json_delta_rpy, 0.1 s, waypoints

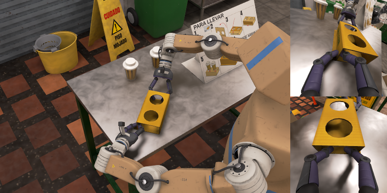R 494 -162 16, -15 77 -62, 98 20 0, 26, tips 0 -21 145, 0 21 146. L 505 33 26, 8 -94 -32, -92 -19 33, 0, tips 0 7 146, 0 -6 146. Base. Camera 71 785 1126, 32 -61 -73, -89 -45 -1

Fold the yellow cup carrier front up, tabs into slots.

{"right": {"position": {"x": -3.0, "y": -0.5, "z": -10.0}, "rotation": {"roll": -1.3, "pitch": 0.0, "yaw": 1.0}, "grip": 0.27, "thumb": {"thumb_x": 0.0, "thumb_y": -5.6, "thumb_z": 1.7}, "index": {"index_x": 0.0, "index_y": 3.2, "index_z": 2.1}}, "left": {"position": {"x": -0.3, "y": 0.4, "z": 1.1}, "rotation": {"roll": 0.1, "pitch": 0.3, "yaw": -0.1}, "thumb": {"thumb_x": 0.0, "thumb_y": -29.2, "thumb_z": -18.9}, "index": {"index_x": 0.0, "index_y": 40.0, "index_z": -30.5}}}
